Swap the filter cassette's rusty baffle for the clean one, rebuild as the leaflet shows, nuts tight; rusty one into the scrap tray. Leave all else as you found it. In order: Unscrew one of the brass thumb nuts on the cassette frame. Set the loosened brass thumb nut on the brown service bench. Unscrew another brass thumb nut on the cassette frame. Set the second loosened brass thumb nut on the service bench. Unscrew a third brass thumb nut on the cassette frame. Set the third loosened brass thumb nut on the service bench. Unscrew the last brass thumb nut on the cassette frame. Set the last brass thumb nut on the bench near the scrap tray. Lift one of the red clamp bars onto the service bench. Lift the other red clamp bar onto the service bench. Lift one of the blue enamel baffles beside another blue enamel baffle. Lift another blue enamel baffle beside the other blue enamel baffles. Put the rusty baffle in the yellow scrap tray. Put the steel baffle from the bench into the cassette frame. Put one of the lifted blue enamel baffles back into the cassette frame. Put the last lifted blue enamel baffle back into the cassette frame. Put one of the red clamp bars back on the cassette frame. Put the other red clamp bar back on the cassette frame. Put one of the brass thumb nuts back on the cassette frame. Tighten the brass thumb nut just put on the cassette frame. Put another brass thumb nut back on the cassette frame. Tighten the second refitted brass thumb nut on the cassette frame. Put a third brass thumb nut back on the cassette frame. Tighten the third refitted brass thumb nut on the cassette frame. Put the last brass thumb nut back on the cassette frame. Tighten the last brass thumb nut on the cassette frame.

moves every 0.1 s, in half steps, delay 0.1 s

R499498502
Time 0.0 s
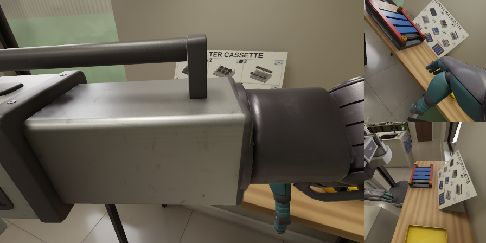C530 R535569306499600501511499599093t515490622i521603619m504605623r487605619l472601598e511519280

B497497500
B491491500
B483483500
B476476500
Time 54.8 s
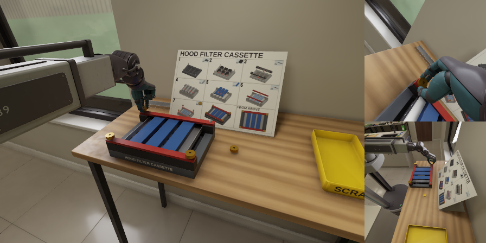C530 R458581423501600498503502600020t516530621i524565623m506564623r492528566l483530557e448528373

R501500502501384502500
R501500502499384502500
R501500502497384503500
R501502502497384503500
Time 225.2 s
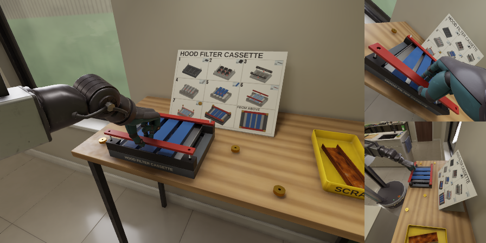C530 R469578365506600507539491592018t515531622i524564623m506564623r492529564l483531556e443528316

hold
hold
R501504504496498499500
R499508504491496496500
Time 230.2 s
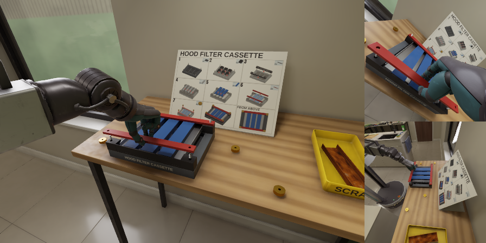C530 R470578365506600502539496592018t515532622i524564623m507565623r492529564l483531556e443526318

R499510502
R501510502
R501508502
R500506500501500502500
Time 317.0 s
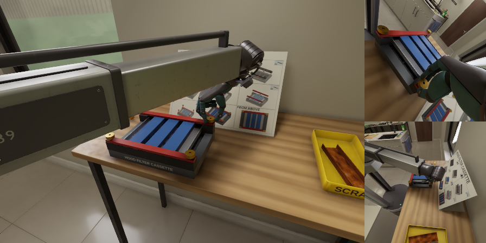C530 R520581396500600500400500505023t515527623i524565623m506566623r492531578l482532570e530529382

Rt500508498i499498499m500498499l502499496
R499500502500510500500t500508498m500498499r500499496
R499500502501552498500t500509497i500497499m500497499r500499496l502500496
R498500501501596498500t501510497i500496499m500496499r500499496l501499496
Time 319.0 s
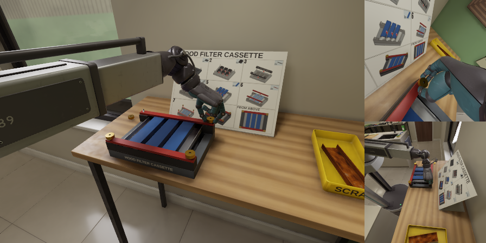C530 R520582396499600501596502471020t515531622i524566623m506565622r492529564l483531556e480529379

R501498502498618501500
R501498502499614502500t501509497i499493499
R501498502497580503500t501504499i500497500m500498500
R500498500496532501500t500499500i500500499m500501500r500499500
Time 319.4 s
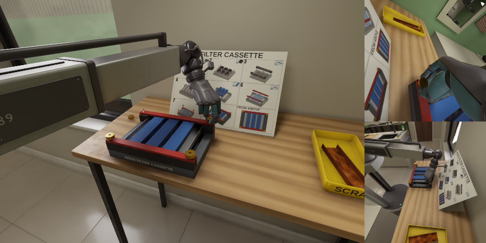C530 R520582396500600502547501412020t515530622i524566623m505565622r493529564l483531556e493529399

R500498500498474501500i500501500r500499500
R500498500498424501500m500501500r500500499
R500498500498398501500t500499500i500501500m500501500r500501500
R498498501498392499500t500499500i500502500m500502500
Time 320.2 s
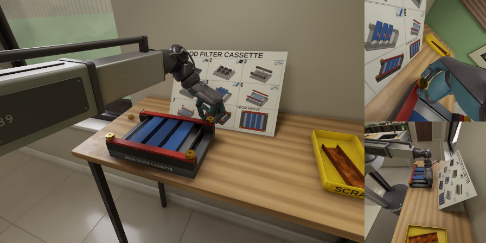C530 R521581396499600499598500478029t515525622i524570623m505569622r493529565l483531557e480529378

R502500499502392499500m501502500r499501505l499501507
R502500499502392499500l500500507
R502500499502392499500r500501503l500501507
R504500499502392499500r500501503l500501506
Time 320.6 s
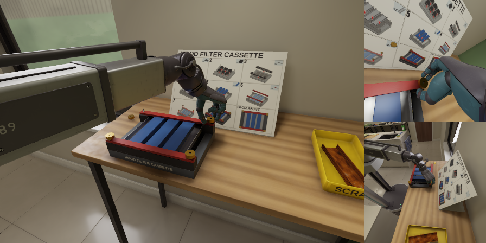C530 R520582396499600499587501548032t515524622i524571623m506571622r492530570l482531562e484529359

R504498501500392500500i500501500r500501503l500502506
R503498503500392500500r499501503l500501502
R501500504501390502500l500501502
R501500504501390502500r500500502l501500502
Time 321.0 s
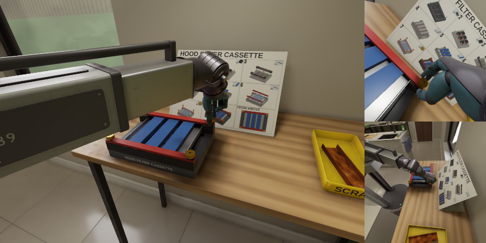C530 R521581396501600499514501599033t515523622i524571623m506571622r492531575l482532569e502529352

R501500504501390502500
R501502502499392502500t500501500r500500501
R501500502499392502500t500505500i500496500m500497501
R499500504499392502500t500506500i500493500m500494501l500501500
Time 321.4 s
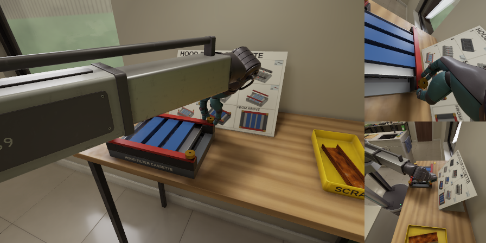C530 R521581396501600500436501577033t515524622i524572623m506571622r492531578l482532571e522529362

R501500504499424502500i500495500m500496500
R501498504499468502500t500505500i500495500m500495500
Rt500502499i499499500m500498499
Rt500506498i499497499m500496499r500499498l501500499
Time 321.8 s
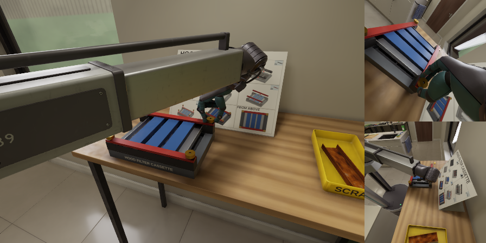C530 R521581396500600501405500532023t516528623i524566623m506566623r491532578l481532570e530529374

Rt500509497i499496499m500496498r500499496l502499496
R500500500498532501500
R500500500500578500500t500510497i500495499m500495498r500499496l502500496
R498500501502602499500i499495499r500499496l502500496
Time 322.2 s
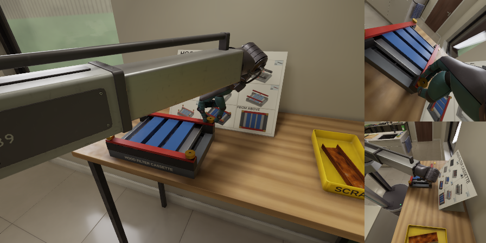C530 R521581396500600500409500541021t515529622i524566623m507566623r491531575l482532567e529529372

R500500500502606499500t501511497i499495499m499494498r500499496l501499496
R500498500502608499500t502512496i499495499m499493498r500499496l501499496
R500498500502608499500r500499496l501499496
R498498501501608498500r500499496l501500496
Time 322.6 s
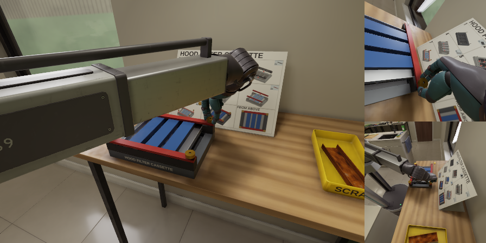C530 R521581396500600499466500594021t515530622i524565623m506565623r492530571l483531562e515529356

R498498501501608498500r500499496
R498498501501608498500i499494499r500500496l500500498
R499498502501608498500r500500496
R497498503501606498500
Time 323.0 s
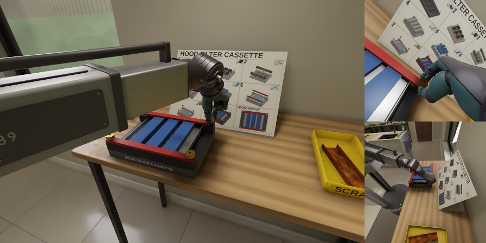C530 R521582396499600499547501588020t515530622i524565623m506565623r492529567l484531558e494529352

R497498503499606498500
R499498502499608498500r500500497
R499498502499608498500
R499498502498608499500
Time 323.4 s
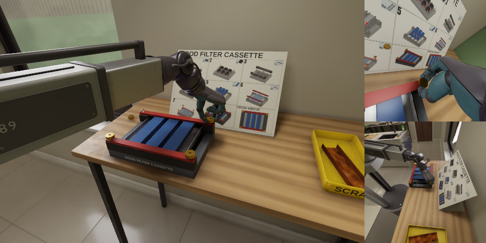C530 R520582396499600501597501526020t514530621i524565623m506566623r492529565l483530557e480529365

R499498502498608501500
R499498502498576499500
R500498500498532499500
Rt505510497m500492497l501501500
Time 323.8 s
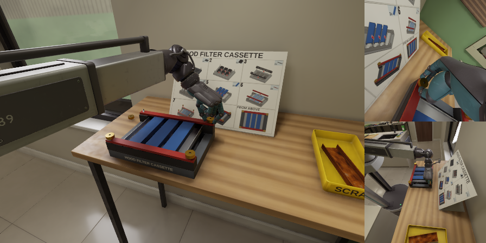C530 R520582396500600501590500456019t513531621i525565623m506566623r492528564l483530557e480529384

hold
Rt506511497i498493498
R498498501498518501500t506518494i497490497m500489496l500500501
R500498500499542502500t506520493i497488497m500487495
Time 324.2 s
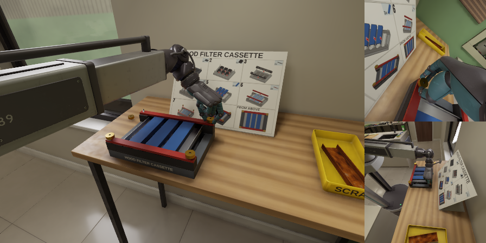C530 R520582396500600501588500453020t513531621i525565623m506565623r492529564l483531556e481529385

R501498502501554502500t506520492m499489495
R501498502500556500500i498487497
R501498502500540500500t508521492m499490496
hold
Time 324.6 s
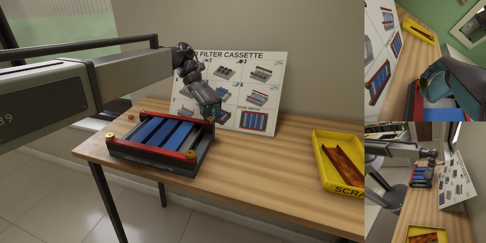C530 R520581396500600500566500425018t512531621i524565623m506563622r492529564l483531556e486529393

R501498502498504501500
Rt510521492
Rt510519493i498489497m500491497
Rt504509498i499495499m500496499
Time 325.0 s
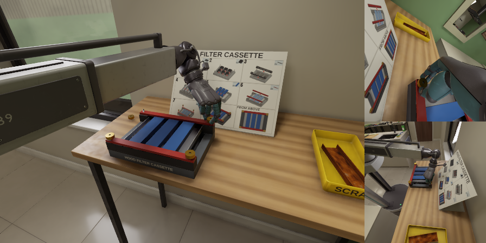C530 R520581396500600500560500420018t512531621i524564623m506564622r492529564l483531556e487529395

Rt500499500i500501500m500500499r500501500l499500500
R501500502m500501500r500501500l500500499
Ri500501500r500499500l501500500
Rt501499500i500501500m500501500r500499500l501500500
Rt501498500i500502500m500502500
Rt501494500i500505500m500506500r500500502l500500502
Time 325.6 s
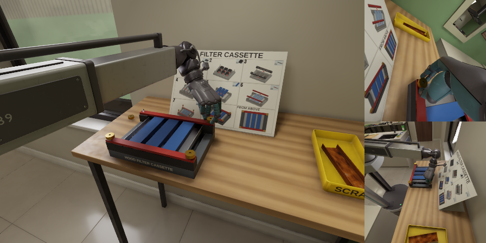C530 R520581396500600500560500420022t511529622i525566623m506566623r492528564l483531556e487529395

Rt502493500i499506500m500507500r500500505l500500505
Rt502495500m500505500r499502509l500501510
R500500500t502497500r499501506l500500506
Rt502499500r499501504l500501508
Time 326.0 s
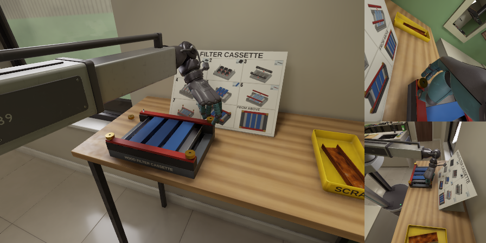C530 R520581396500600500560500420035t513522622i524573623m506573623r492529571l483531563e487529395

Rr500501503l500501506
Rr500501503l500501506
Rr500501503l500501502
R500498500l500501502
R500486500l500501502
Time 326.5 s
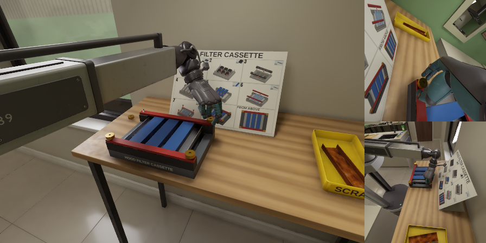C530 R520581396500600500560500420036t515522622i524573623m506573623r492531577l482532569e487529395

R499474502500494500500
R489468507500482500500
R473470515500470500500
R451482525500460500500
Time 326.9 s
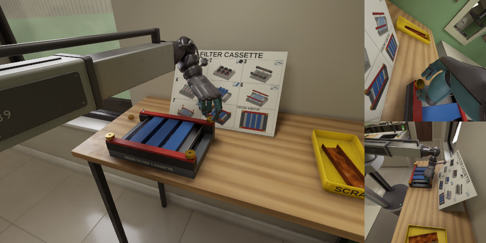C530 R520578396500600500563500422036t515522622i524573623m506573623r492531578l482532570e486525394

R429494537500452500500
R406500550500440500500
R389500558500430500500
R382500561500426500500
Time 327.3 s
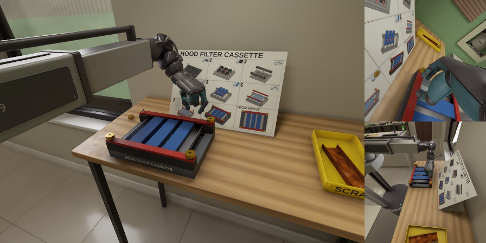C530 R504574405500600500589500453036t515522622i524573623m506573623r492531578l482532570e467523392

R382500562502426499500
R382500562502426501500
R382502562501426502500
R382502562501426502500
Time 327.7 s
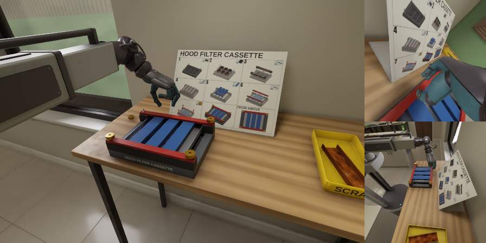C530 R482574417501600500600499502036t515522622i524573623m506573623r492531578l482532570e444523389

R384500562501426502500
R389500558501428502500
R400504552502434501500
R420516542502440501500
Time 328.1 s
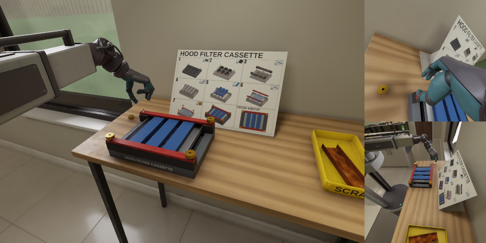C530 R456574431501600499583500555036t515522622i524573623m506573623r492531578l482532570e428523389

R442534532501444502500
R466556521501446502500
R486568510501452502500
R499560502501464502500
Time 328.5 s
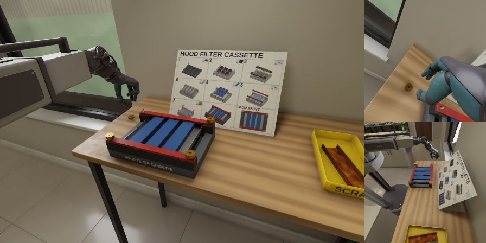C530 R440580439501600499550500586036t515522622i524573623m506573623r492531578l482532570e426529389

R504542501501478502500
R502520501501490502500
hold
hold
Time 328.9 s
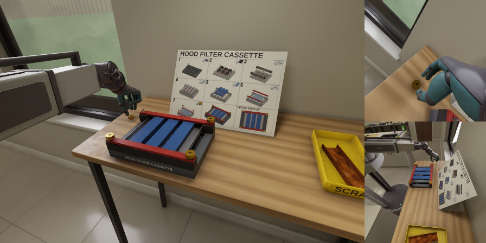C530 R439591440501600500528500596036t515522622i524573623m506573623r492531578l482532570e430537388

R501510502
R499520504
R498526507
R499530504t500501500i500498500m500499500
